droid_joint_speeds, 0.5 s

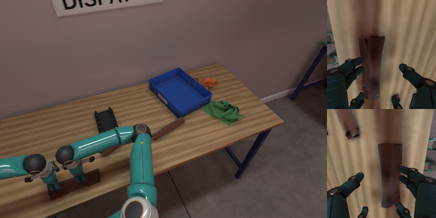R joints 106 47 -64 122 83 -98 -83, 425 -45 76, 23 0 -97, -97 1 -23, 79, tips 0 -49 145, 12 48 147, -12 47 147. L joints 130 56 -92 123 -87 75 95, 428 64 78, 22 0 -98, 98 0 22, 79, tips 0 49 145, 12 -48 147, -12 -48 147. Torso joints 410. Base. Camera -136 -221 977, 63 -28 -72, -39 -92 1

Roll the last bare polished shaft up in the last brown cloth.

[-0.02, -0.02, -0.05, -0.08, -0.14, 0.04, -0.07, 0.37, 0.000, 0.000, 0.000, 0.000, 0.000, 0.000, 0.000, 0.000, 0.000, -0.02, -0.04, -0.06, -0.09, -0.12, -0.05, -0.02, 0.37, 0.000, 0.000, 0.000, 0.000, 0.000, 0.000, 0.000, 0.000, 0.000, 0.002, 0.000, 0.000, 0.000]
